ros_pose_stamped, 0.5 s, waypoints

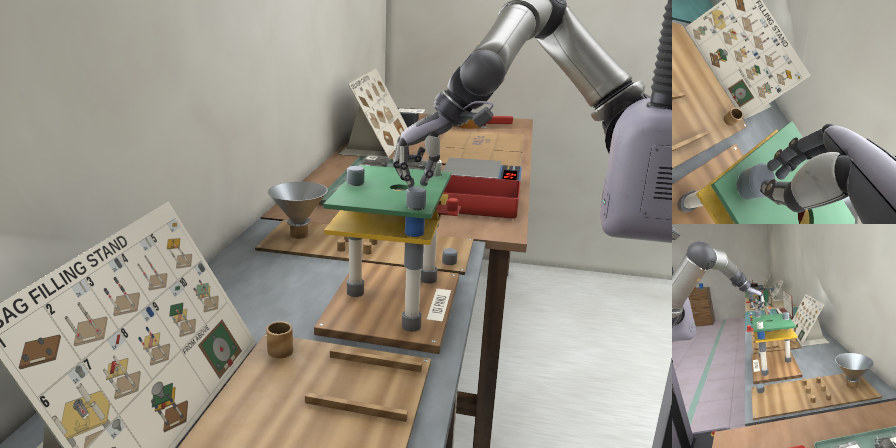R 434 102 297, 0 0 -100, 98 19 0, 9, tips 13 27 105, 20 48 106, 5 50 105, -8 33 55. Base. Camera 248 1103 617, 29 -88 -37, -95 -31 -1
pose: {position: {x: 0.4336, y: 0.1020, z: 0.2966}, orientation: {x: 0.635, y: 0.773, z: 0.000, w: 0.003}}
gripper: {position: 0.0090}
thumb: {thumb_x: 0.0131, thumb_y: 0.0274, thumb_z: 0.1046}
index: {index_x: 0.0195, index_y: 0.0485, index_z: 0.1058}
middle: {middle_x: 0.0054, middle_y: 0.0496, middle_z: 0.1054}
ring: {ring_x: -0.0081, ring_y: 0.0334, ring_z: 0.0555}
base: {forward: 0.0000, left: 0.0000, turn_left: 0.000}

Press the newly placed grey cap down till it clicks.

pose: {position: {x: 0.4338, y: 0.1025, z: 0.2864}, orientation: {x: 0.635, y: 0.773, z: 0.000, w: 0.003}}
gripper: {position: 0.0000}
thumb: {thumb_x: 0.0136, thumb_y: 0.0349, thumb_z: 0.1028}
index: {index_x: 0.0191, index_y: 0.0458, index_z: 0.1045}
middle: {middle_x: 0.0050, middle_y: 0.0459, middle_z: 0.1040}
ring: {ring_x: -0.0081, ring_y: 0.0338, ring_z: 0.0536}
base: {forward: 0.0000, left: 0.0001, turn_left: 0.000}
